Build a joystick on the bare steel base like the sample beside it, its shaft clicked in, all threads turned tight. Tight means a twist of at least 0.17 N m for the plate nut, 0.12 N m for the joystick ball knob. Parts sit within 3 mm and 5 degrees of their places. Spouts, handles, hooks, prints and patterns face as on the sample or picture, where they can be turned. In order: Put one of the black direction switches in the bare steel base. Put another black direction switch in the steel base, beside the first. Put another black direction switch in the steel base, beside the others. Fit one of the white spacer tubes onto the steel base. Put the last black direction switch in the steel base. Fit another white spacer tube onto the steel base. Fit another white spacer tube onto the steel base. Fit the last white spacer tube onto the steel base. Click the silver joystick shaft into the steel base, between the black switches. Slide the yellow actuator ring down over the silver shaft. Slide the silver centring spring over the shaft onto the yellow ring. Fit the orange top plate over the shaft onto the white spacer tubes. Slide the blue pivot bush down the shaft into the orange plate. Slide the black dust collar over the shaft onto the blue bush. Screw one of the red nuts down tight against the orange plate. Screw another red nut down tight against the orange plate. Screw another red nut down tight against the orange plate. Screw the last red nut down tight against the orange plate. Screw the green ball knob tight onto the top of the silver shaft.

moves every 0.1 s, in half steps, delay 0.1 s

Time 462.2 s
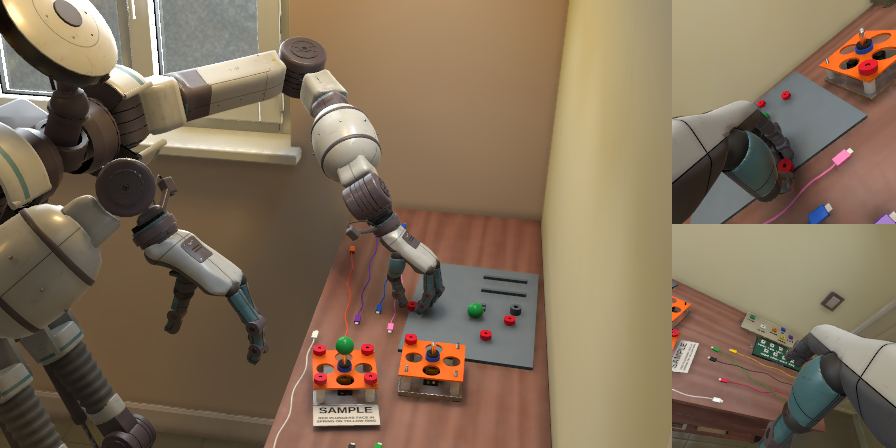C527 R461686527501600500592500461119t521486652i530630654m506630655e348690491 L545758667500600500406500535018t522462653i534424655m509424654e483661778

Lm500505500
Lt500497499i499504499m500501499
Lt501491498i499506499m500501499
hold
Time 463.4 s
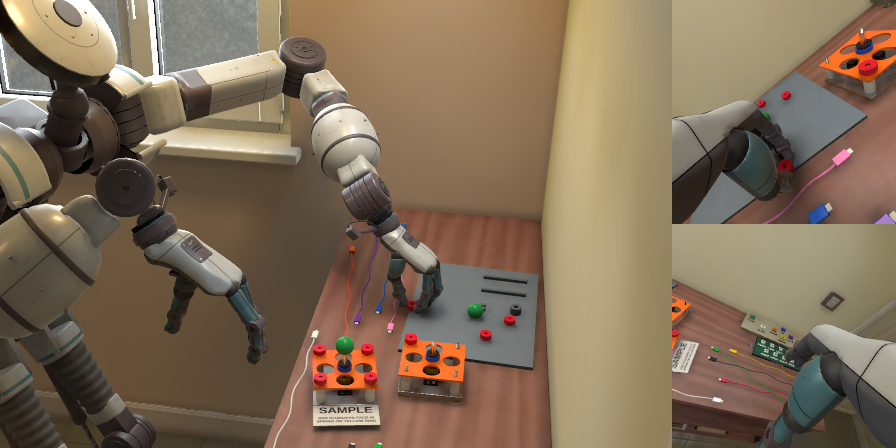C527 R461686527501600500592500461119t521486652i530630654m506630655e348690491 L545758667500600500406500535014t521461653i534427655m509427654e483661778

L502466493500496500500
L504458486500488500500
L510458469500472500500
L516466454500458500500e542478439
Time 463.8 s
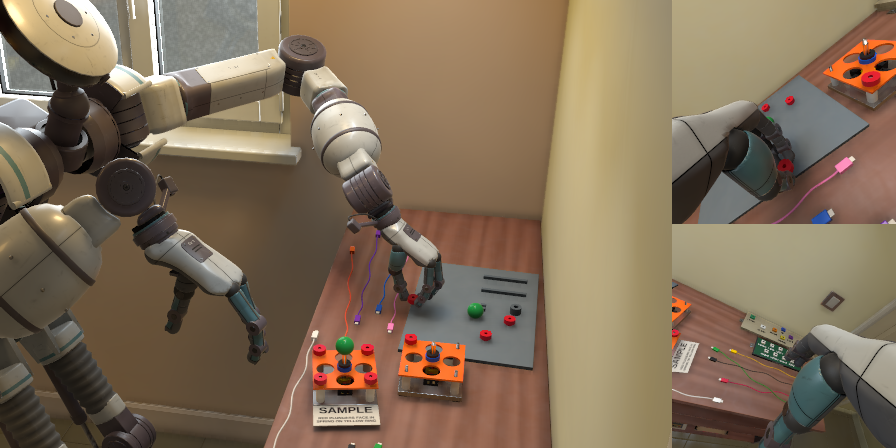C527 R461686527501600500592500461119t521486652i530630654m506630655e348690491 L545752666500600500405500532013t521461653i534427655m508427654e483660778

L522470437500444500500e559474403
L527472427502436499500
L529468418502428499500
L525478419503426501500e564490349
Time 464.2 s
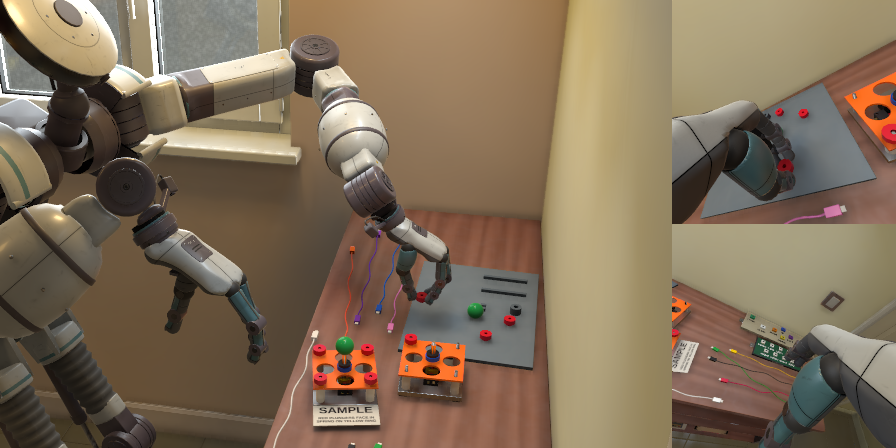C527 R461685527501600500592499461119t521486652i530630654m506630655e348689491 L550745655499600499400499497013t521461653i534427655m508427654e493656762

L528476416502424499500e554488345
L530476415502424499500e544496342
L528478416502424499500e535504339
L528478416502424499500m500503499e525510341
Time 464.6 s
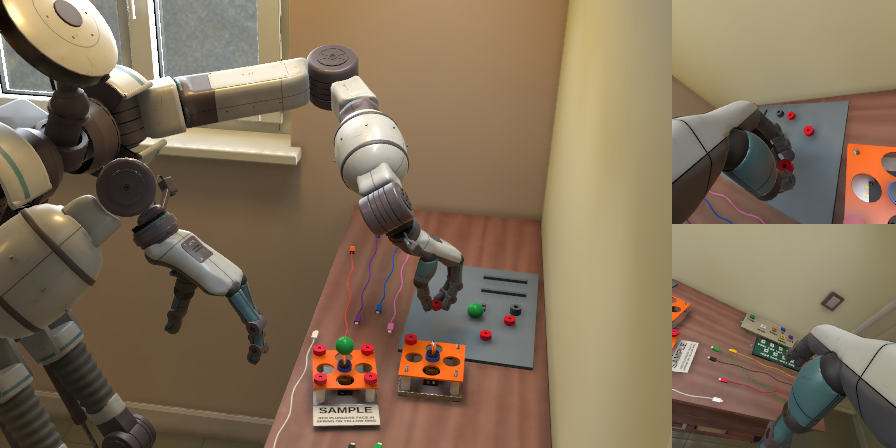C527 R461686527500600500592500461119t521486652i530630654m506630655e348690491 L555741639499600499415498447013t521461653i534427655m508427654e504654733

L525484421504430499500e515514349
L524488428502436499500e506520366
L519494440502446499500e498514386
L515500452502456499500e493500401
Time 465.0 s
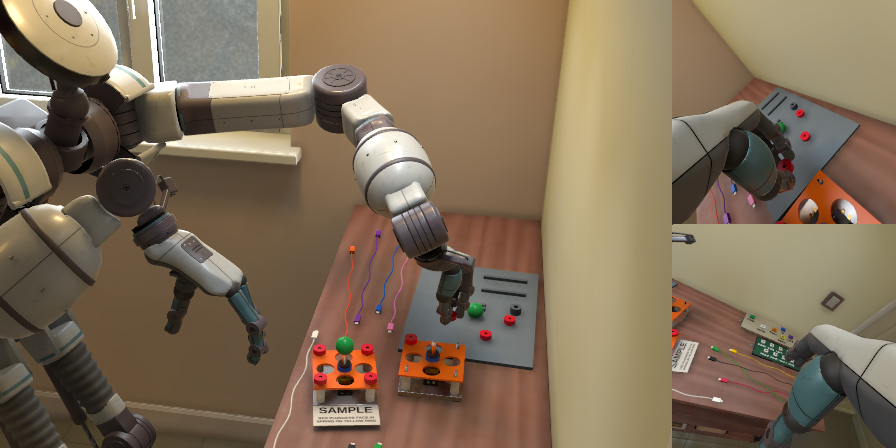C527 R461686527500600500592500461119t521486652i530630654m506630655e348690491 L560738623499600499450499413014t521461653i534427655m509427654e507657704

L512512466502468499500e491498425
L509522478499480498500
L505526490499490498500
L501524497
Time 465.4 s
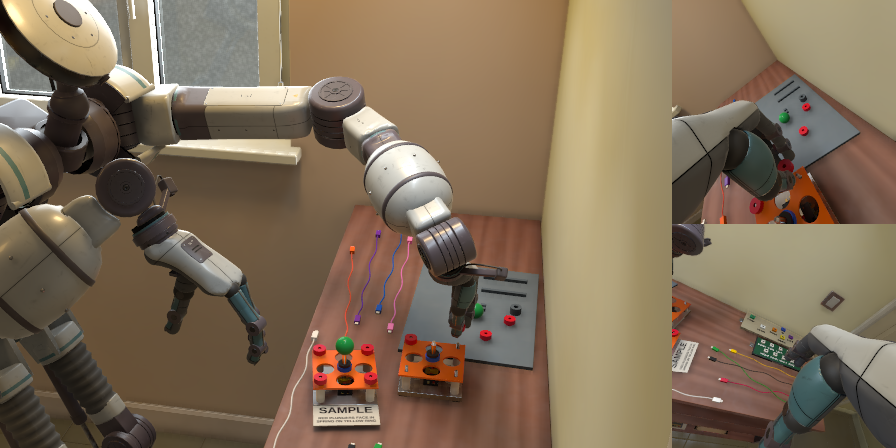C527 R461686527501600500592500461119t521486652i530630654m506630655e348690491 L562740616499600500473499404014t521461653i534427655m509427654e506658688

hold
L500504500t503488497i498508497m500502500
hold
hold
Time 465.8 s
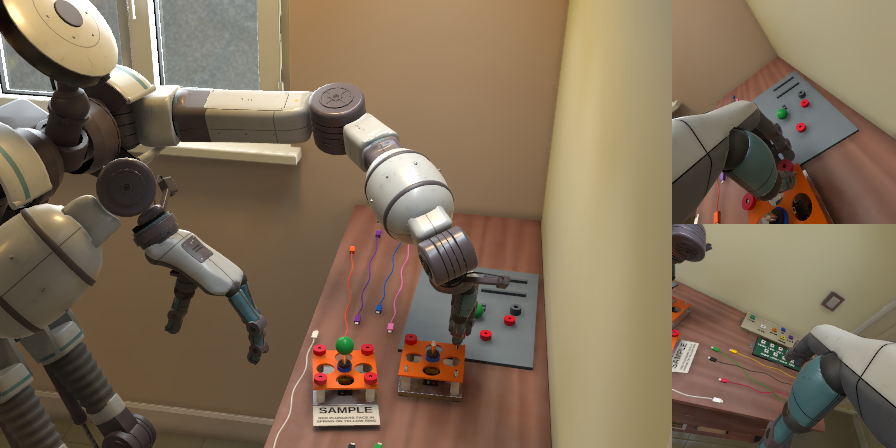C527 R461686527501600500592500461119t521486652i530630654m506630655e348690491 L563743615499600499474499403014t521461653i534427655m509427654e506660687

hold
hold
L500502500
L499506498
L499508498
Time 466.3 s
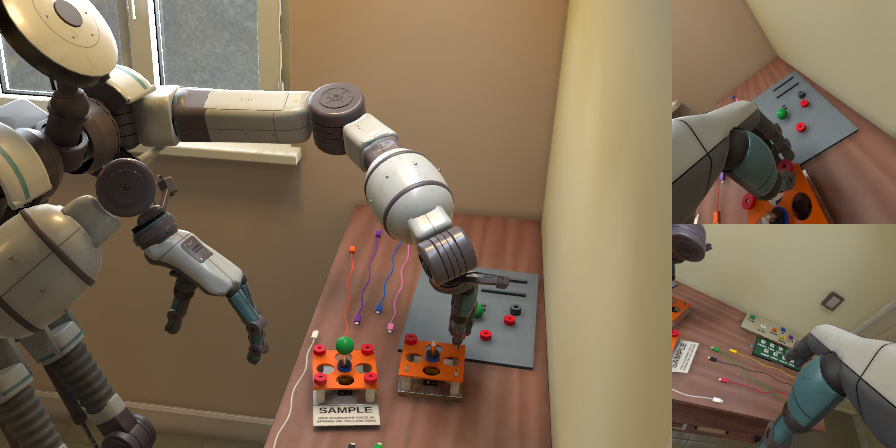C527 R461686527501600500592500461119t521486652i530630654m506630655e348690491 L563743615499600499474499403014t521461653i534427655m509427655e506660687

L500510500
L500508500
L500508500
L500506500
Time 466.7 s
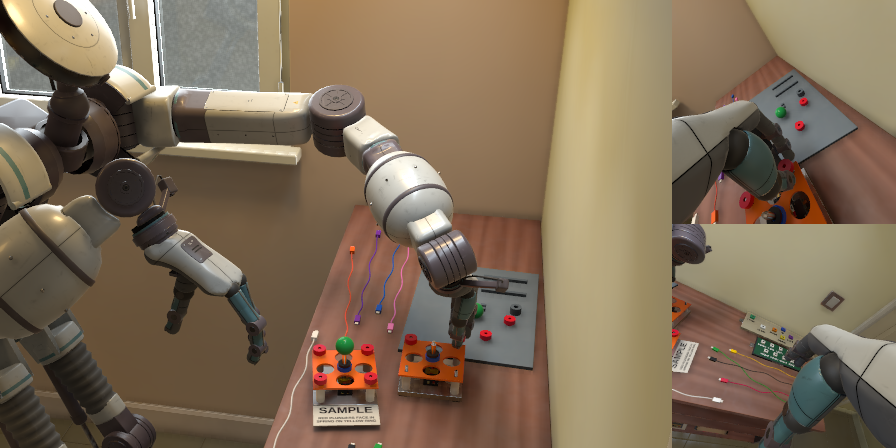C527 R461686527501600500592500461119t521486652i530630654m506630655e348690491 L563745615499600499474499403014t521461653i534427655m509427655e506661687

L500506500
L500508500
L500508500
L500508500
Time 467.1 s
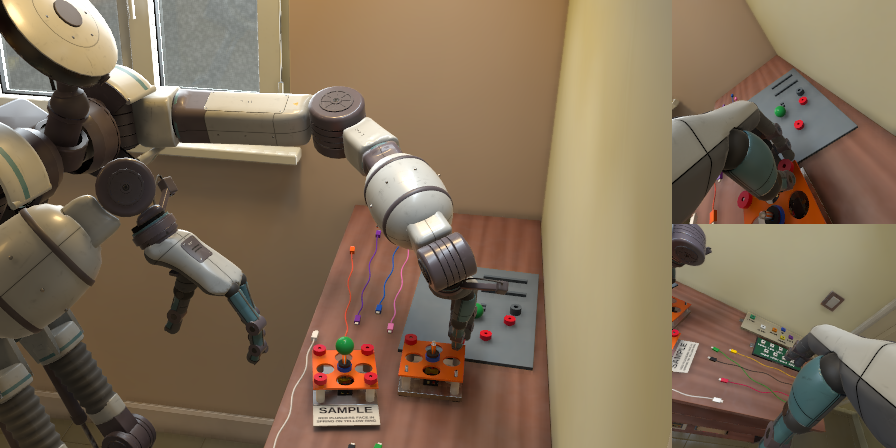C527 R461686527501600500592500461119t521486652i530630654m506630655e348690491 L563746615499600499474499403014t521461653i534427655m509427655e506662686

L500506500
L500506500
L500504500
L500508500
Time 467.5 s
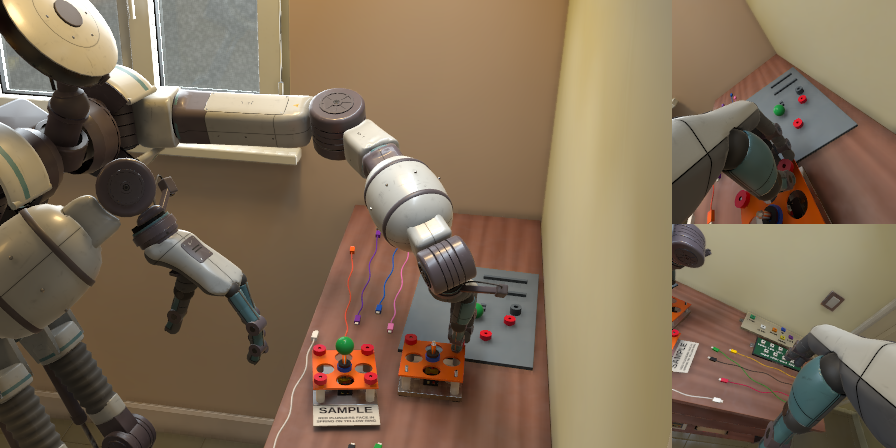C527 R461686527501600500592500461119t521486652i530630654m506630655e348690491 L563747615499600500474499403013t521461653i534427655m509427655e506663686

hold
L500500500
hold
hold
hold
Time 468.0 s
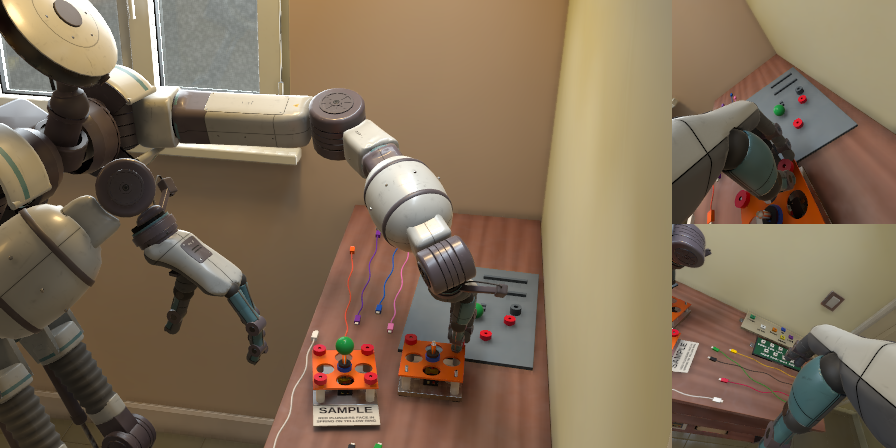C527 R461686527501600500592500461119t521486652i530630654m506630655e348690491 L563747615499600499474499403013t521461653i534427655m509427655e506663687

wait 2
Lt503490497i498509497
L502502499500510500500t503492498i498508498m501501499
L502502499500522500500t502493498i498507498
L502502499500544500500
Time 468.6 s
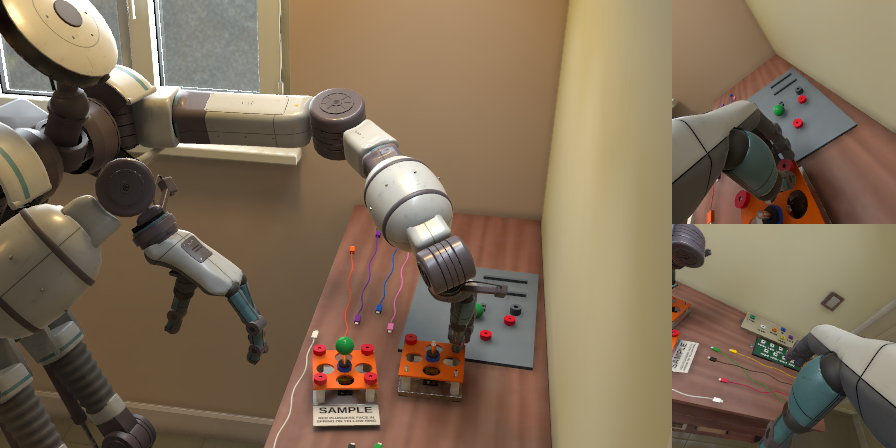C527 R461686527501600500592500461119t521486652i530630654m506630655e348690491 L563748615499600500472499404014t521461653i534427655m509427655e506663687

L502504499500564500500t502493499i499506498
L502504499500578500500
L502502499499582503500t502492498i499507498
L502504499499582503500i499506498
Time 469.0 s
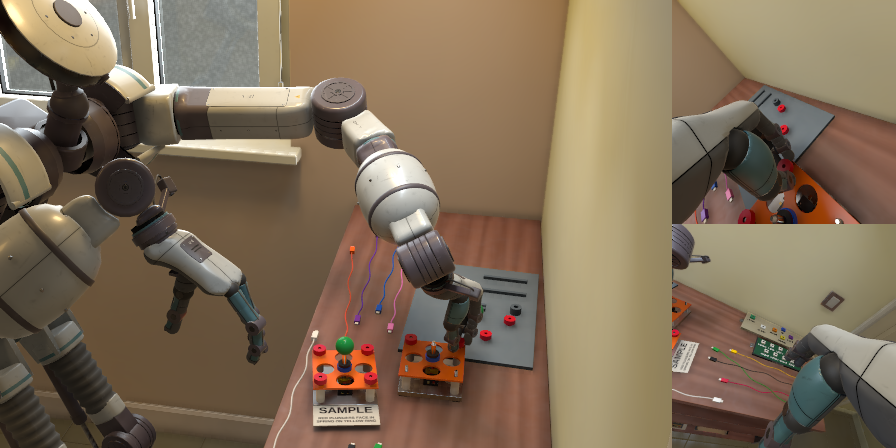C527 R461686527501600500592499461119t521486652i530630654m506630655e348690491 L563747615499600500437500422014t521462653i534427655m509426654e507660697

L502504499498582501500t502493498
L500504500498582501500
L500504500498582501500t503492498
L500504500498582501500t503491498i499506498
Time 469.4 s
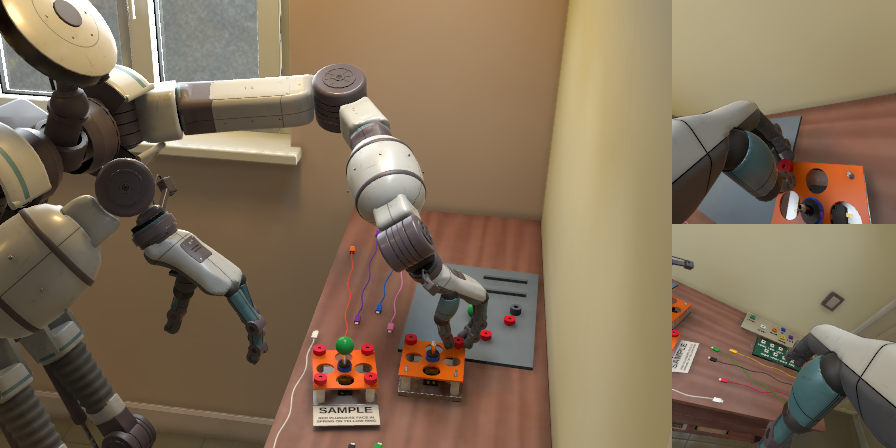C527 R461686527501600500592499461119t521486652i530630654m506630655e348690491 L562747615499600501405499469014t521462653i534427655m509426654e507657713

L500504500496582501500t502490498i499507498m499502500
L500504500496582501500t502489497m499503499
L500504500496582501500
L500504500499582503500t502491498m500502499
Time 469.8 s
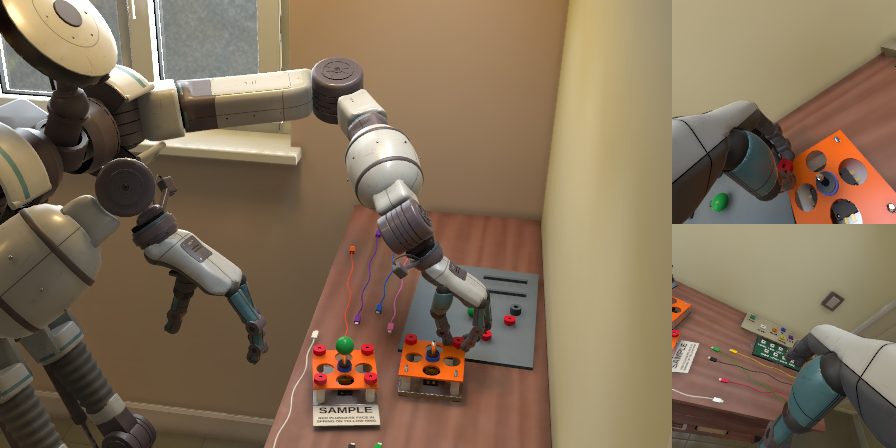C527 R461686527501600500592499461119t521486652i530630654m506630655e348690491 L562747615499600501403499525014t522461653i534427655m509427654e505659729

L500504500497582503500t502492498
L500504500497582503500
L500504500495578504500
L499504498494574506500
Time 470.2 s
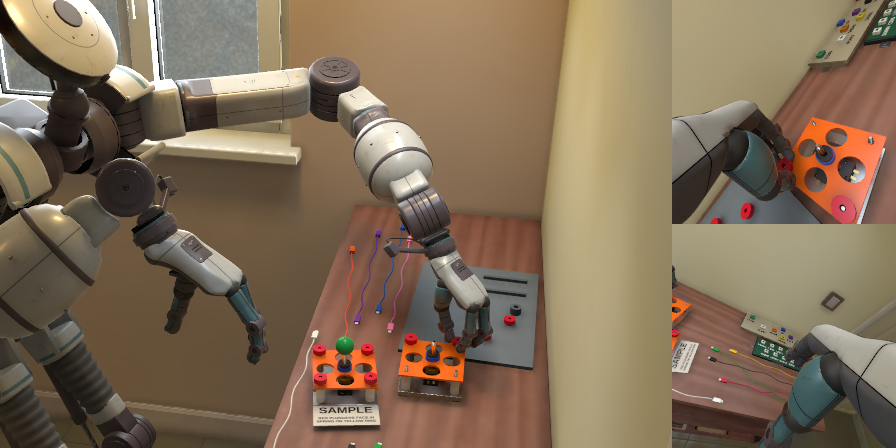C527 R461686527501600500592500461119t521486652i530630654m506630655e348690491 L562747615499600501433499574014t522461653i534427655m509426654e503661737

L497504499496576508500
L497506499499584503500
L497506499499590498500
L497504499499588498500
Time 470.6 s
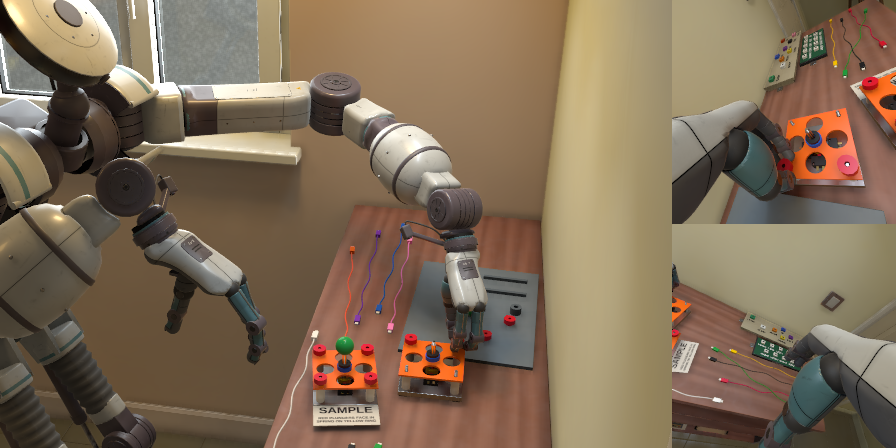C527 R461686527501600500592499461119t521486652i530630654m506630655e348690491 L562747615498600500480500598014t522461653i534428655m509427654e504671736

L497504499501584502500
L497504499501582504500
L497504499501582504500
L497504499501584502500
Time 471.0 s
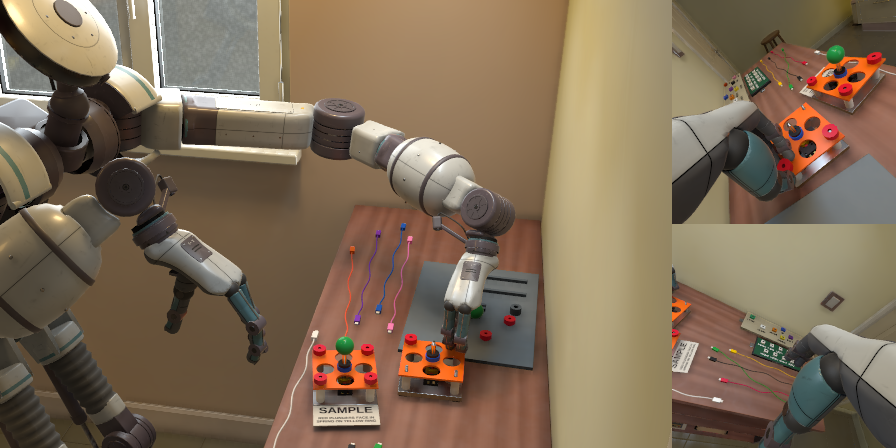C527 R461686527501600500592500461119t521486652i530630654m506630655e348690491 L563747615500600499538501592014t522461653i534428655m509427654e506681723

L496504499503584501500
L496502499503576501500
L496502499503558503500
L496504499503532503500t500495499i499504499m500501500
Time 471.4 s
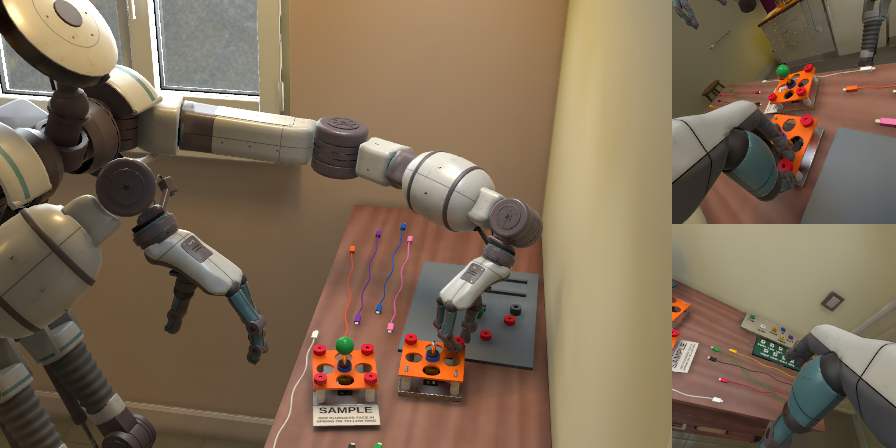C527 R461686527500600500592500461119t521486652i530630654m506630655e348690491 L563747615500600498582501558014t522462653i534428655m509427654e506683701

L496504501504500501500t500499500i500501500m500499500
L498504501504470501500t500499500i500499500
L498504501503444501500t500500499i500498500m500498500
L498504501501426502500
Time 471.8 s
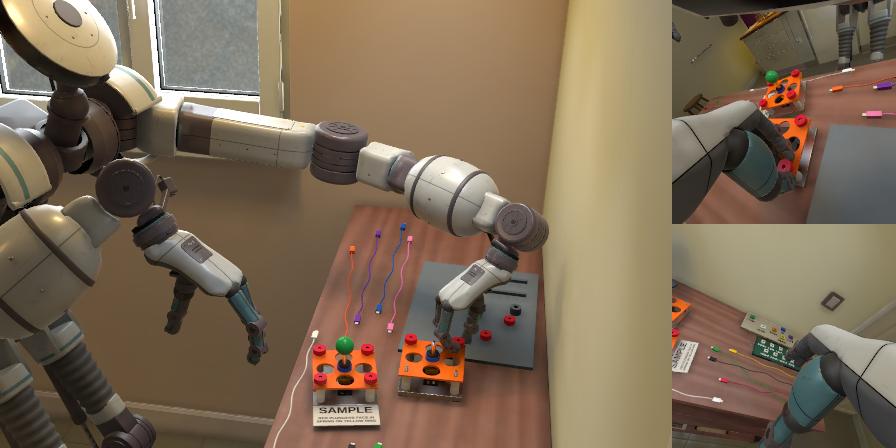C527 R461686527501600500592500461119t521486652i530630654m506630655e348690491 L563747615500600500585500553016t522463653i534428655m509427654e506683698

L499502503499418503500t501500500i500498500m500498500
L498502501498416501500t501503500i500495500m500495500
L500502500498416501500t500504500i500490500m500493500
L500502500498416501500i500489500m500493500
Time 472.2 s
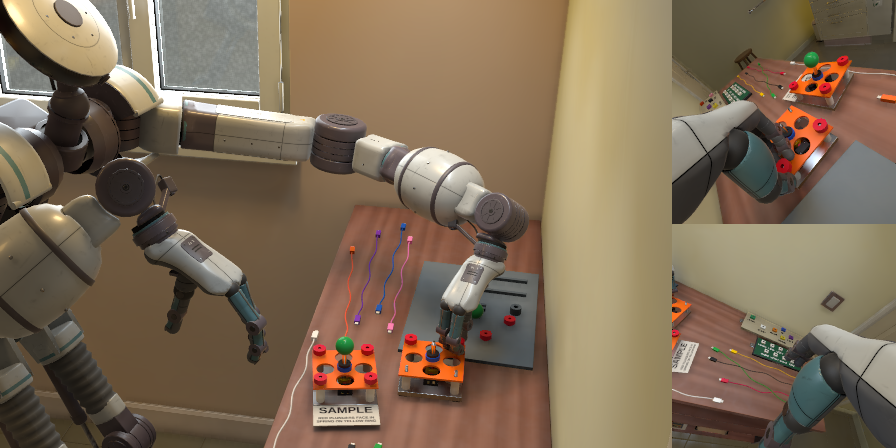C527 R461686527501600500592499461119t521486652i530630654m506630655e348690491 L563748615499600501547499589019t522465653i534426654m509423654e505685718

L500502500498416501500t499501500i499490500m500497500
L500502500497416499500t500498500
L500502500497416499500
L498502501498416501500t500498500
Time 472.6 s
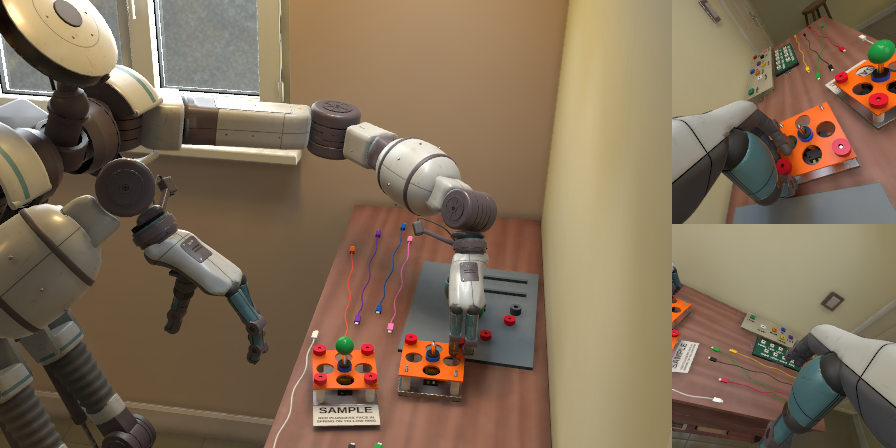C527 R461686527501600500592500461119t521486652i530630654m506630655e348690491 L563747615499600501491499600030t522467653i533415654m509418654e503683735

L497502499500416500500i500500501
L499502498500416500500i500502501
L502504499501416497500i500503500
L502504499501416497500i500503500
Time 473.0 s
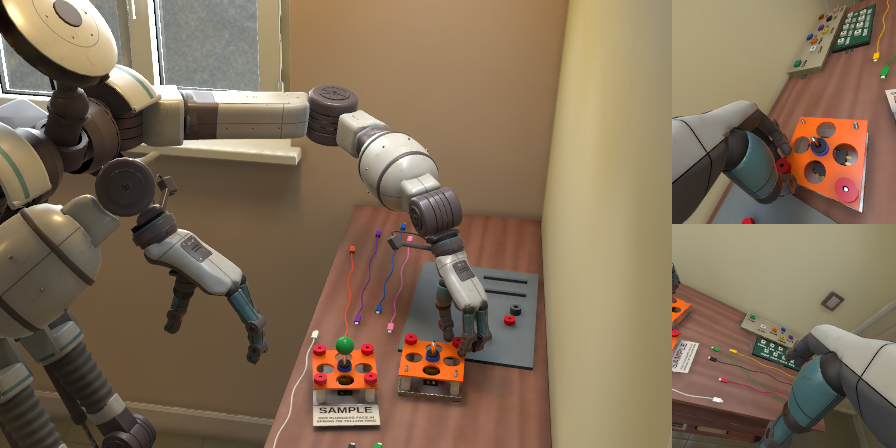C527 R461686527501600500592500461119t521486652i530630654m506630655e348690491 L562747615498600500438499579028t522466653i533415655m509418654e502677740

L502504499501416497500i500503500
L502502499502416499500
L502502499502416499500
L501500497502416499500
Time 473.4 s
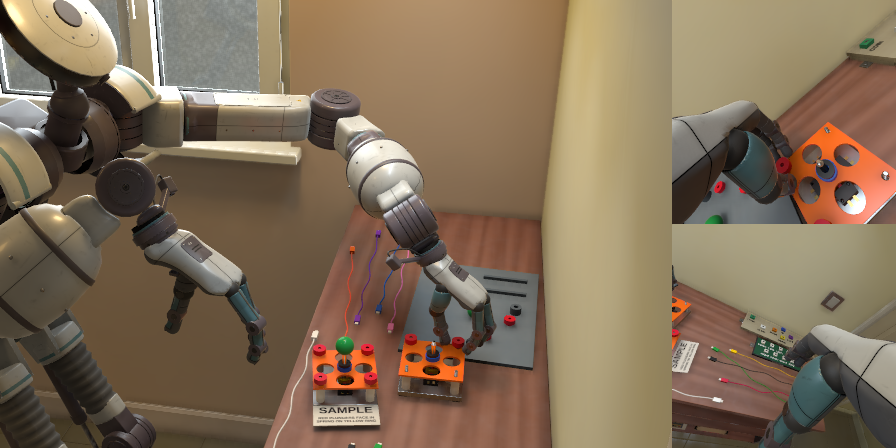C527 R461686527501600500592500461119t521486652i530630654m506630655e348690491 L562748615498600499406499533026t521465653i533419655m509418654e503679735

L499500498504416499500i500499500
L499500498504416499500
L499500498504416499500
L500502500504416501500
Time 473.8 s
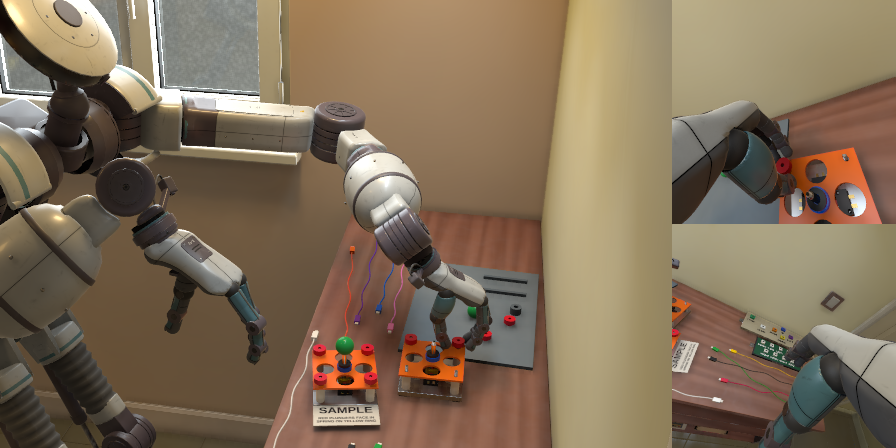C527 R461686527501600500592500461119t521486652i530630654m506630655e348690491 L563747615499600498403498477027t521466653i533419655m509418654e506682721

L498500501504416501500
L498500501504416499500
L497500499504416499500
L497502499503418501500i500502500
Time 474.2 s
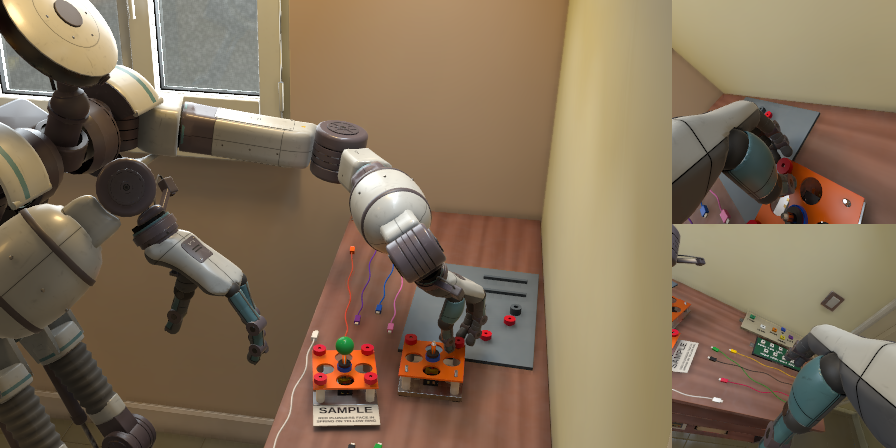C527 R461686527500600500592500461119t521486652i530630654m506630655e348690491 L563747615499600499431498428027t521466653i533418655m509418654e506687704

L499500498503434501500t500499500i500501500
L500498500503452501500t501494499i500503499m500502499
L501496502502474499500t500499500i500501500m500502500
Lt500497500i500502500
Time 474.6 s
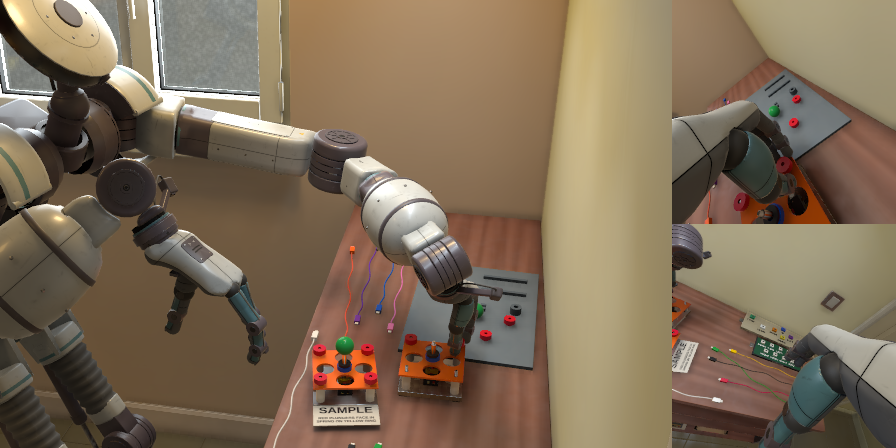C527 R461686527501600500592500461119t521486652i530630654m506630655e348690491 L563748615499600499470499405025t521464653i533420654m509418654e505684691

Lt500502501i500499501m500499501
Li500499500m500500501
hold
L497500499502506499500t500497500i500504500m500503500e503474501
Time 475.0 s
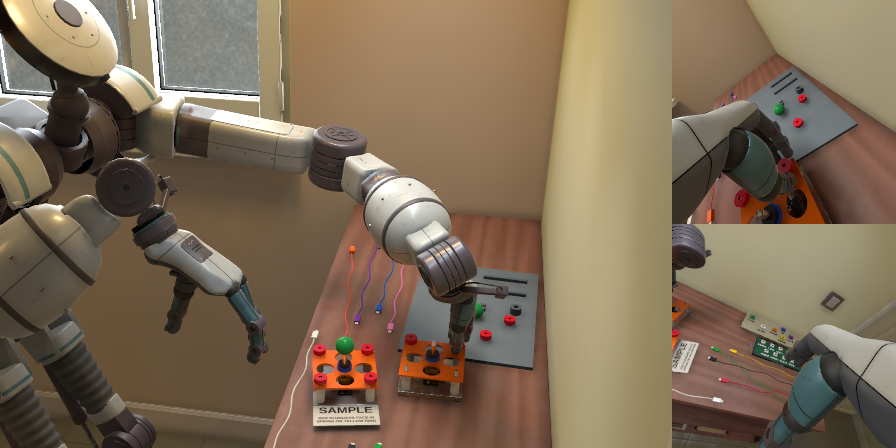C527 R461686527501600500592500461119t521486652i530630654m506630655e348690491 L563747615499600499474499403023t521464653i533420655m509419654e505683690

L497498497502518499500t500495500i500505500m500506500e506456506
L498494494502538499500t500495500e508436523
L497498497500558500500t500498499i500501499m500501499e510438545
L497496499500580500500t500492497i499505498m500503498
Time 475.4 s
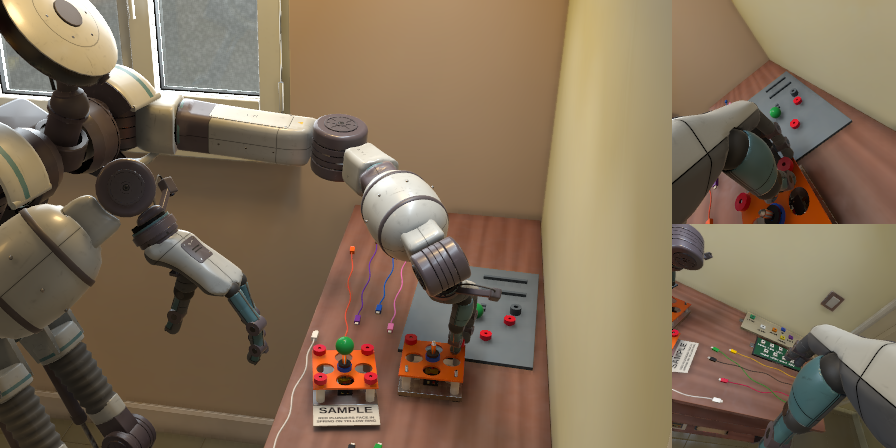C527 R461686527501600500592500461119t521486652i530630654m506630655e348690491 L562748614500600501462501407017t522461653i534422655m509423655e506676691

L496500501498598501500t501485495i499509497m500507496e506462595
L497498503498610501500t502481493i498512496m500510495
L497498503498614501500t503477492i498514495m499512494
L499498503498616501500
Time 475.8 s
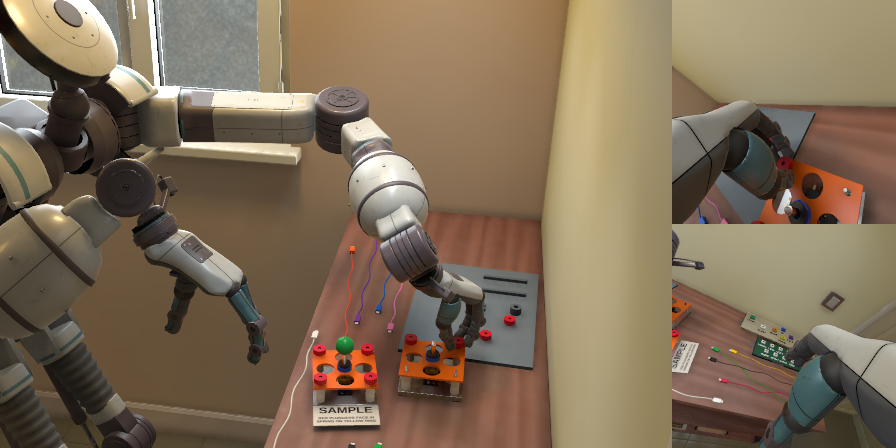C527 R461686527501600500592499461119t521486652i530630654m506630655e348689491 L562747615500600501414501448014t522457652i534423654m509423654e507667708

L499496504496616501500t503477492i498515495m499513495
L499496504496610501500e481498604
L501498504496596501500m500512496
L501498502496584501500t503479493m500510496e486494556
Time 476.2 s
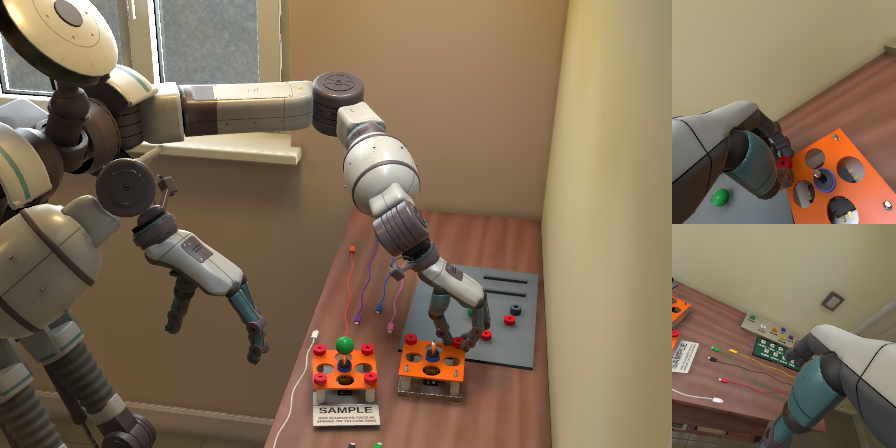C527 R461686527501600500592500461119t521486652i530630654m506630655e348690491 L561747615501600501403500525012t521456652i535423654m508425653e505666731

L501498502496576501500t503481493i497513496
L502498499497568503500t503482494i497512496m501509496
L502498499497562503500t503484494m501508496
L502498499497560503500t503485495i497511497m500507497
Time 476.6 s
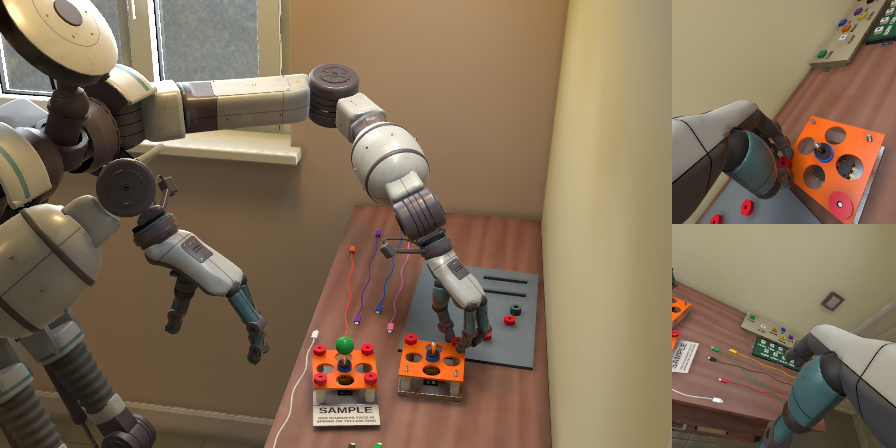C527 R461686527501600500592500461119t521486652i530630654m506630655e348689491 L562747616501600500430500572012t521456652i534424654m508425654e503666740

L500498500498560501500t503485495i498510497m500507497e500520500
L501498497498558501500
L501498497498558501500t503485495
L499500498499560503500
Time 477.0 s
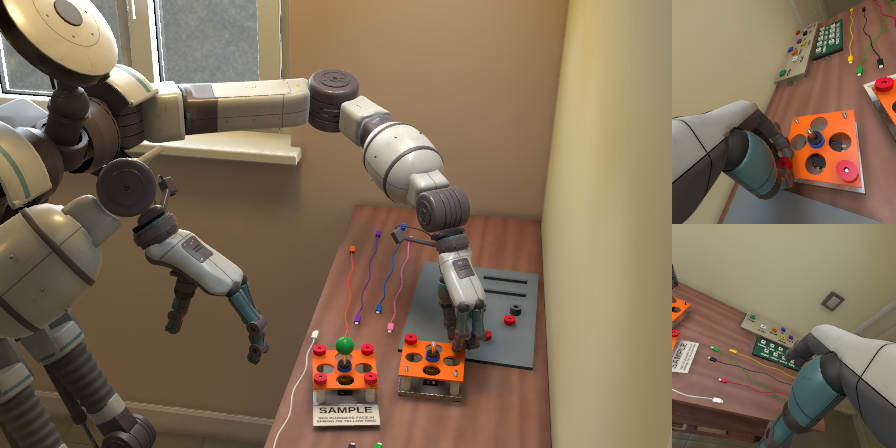C527 R461686527501600500592500461119t521486652i530630654m506630655e348689491 L562747616500600499465501594013t521457652i534424654m508425653e502670740

L501500497501568502500
L501498497501576502500
L501500497501582502500
L501500496501592502500e517522390
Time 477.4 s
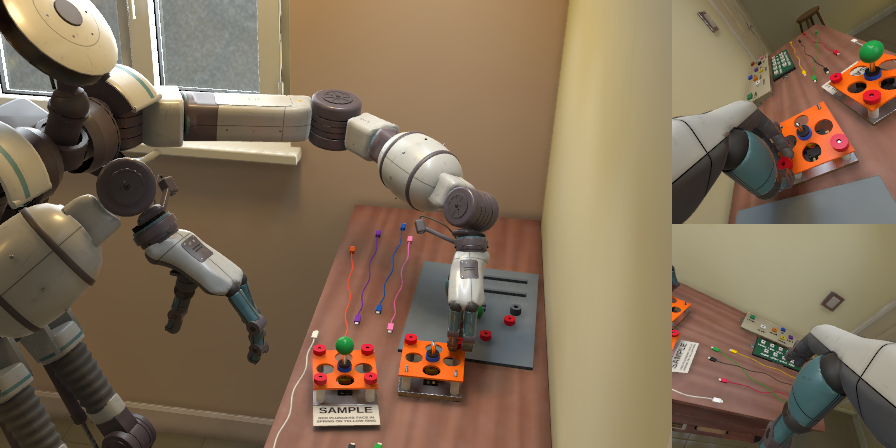C527 R461686527501600500592500461119t521486652i530630654m506630655e348689491 L563747616500600498510502599013t521458652i534424654m509425653e504679732

L501500496502602499500
L500498494502600499500
L498498494503588501500
L496498495504568501500e498488380
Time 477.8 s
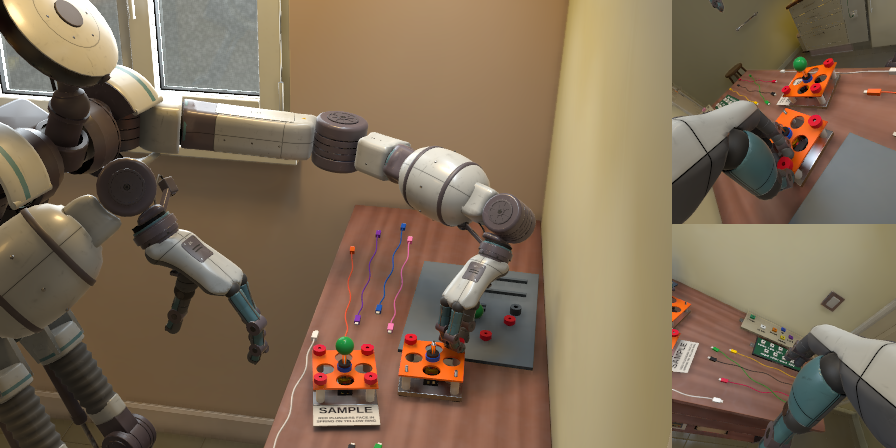C527 R461686527500600500592500461119t521486652i530630654m506630655e348690491 L564747616499600497569503572013t522458652i534424654m509425653e506683709

L496498495504546501500t502487496i498508497m500504498
L497498497504514501500t501495499i499503500m500501500
L496498501503484501500t500499500i500499500m500499500
L499496504498452507500t500499500
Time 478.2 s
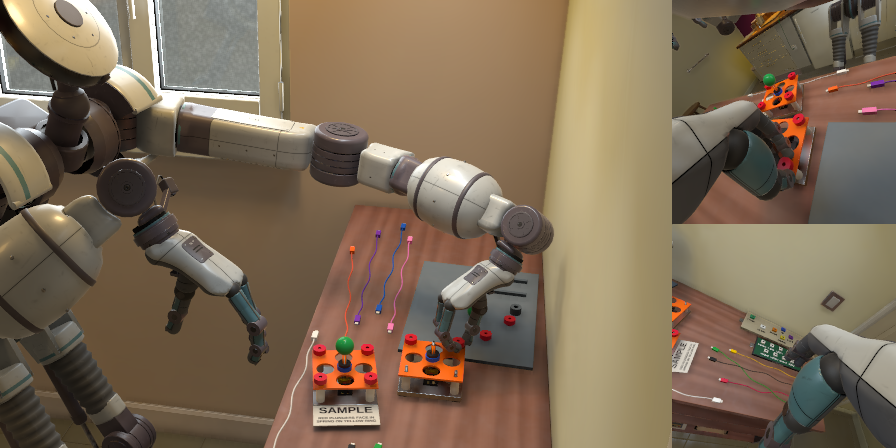C527 R461686527500600500592500461119t521486652i530630654m506630655e348690491 L564748615498600498589503545014t522460653i534425654m509426653e506682692

L501496508490430514500t500499500i500498500m500498500e501518612
L501496510489412512500t501499499i500498500m500498500e495516648
L498498511493400505500t501500499i500497500m500497500e486508672
L494498506498402501500t501503499i500495500m500496500e480492655
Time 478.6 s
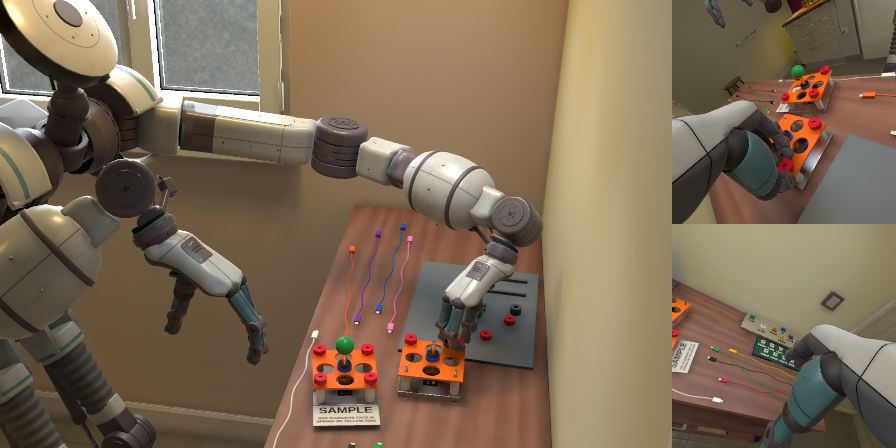C527 R461686527501600500592500461119t521486652i530630654m506630655e348690491 L564747615494600492562510578018t521462653i534422655m509424653e506684712

L491498505502410499500t501503499i500497500e483466620
L494498500504418499500m500498500e486448587
L496502499504428499500t500501500
L497502499504436501500t500500501
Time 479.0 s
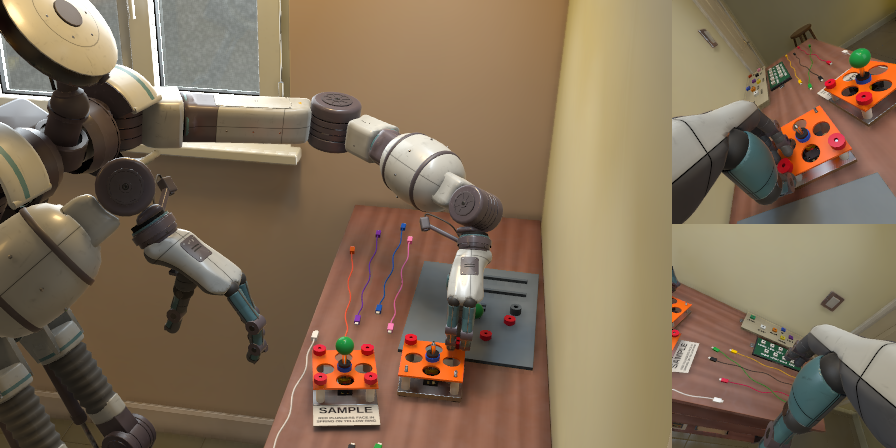C527 R461686527501600500592499461119t521486652i530630654m506630655e348690491 L562746616499600493505507600025t522464652i534418655m509420653e503678736

L499502498504440501500t500500501e497442516
L499500498506442500500t500501501m500499501
L497500499504444501500
L496504499504444501500e500478500
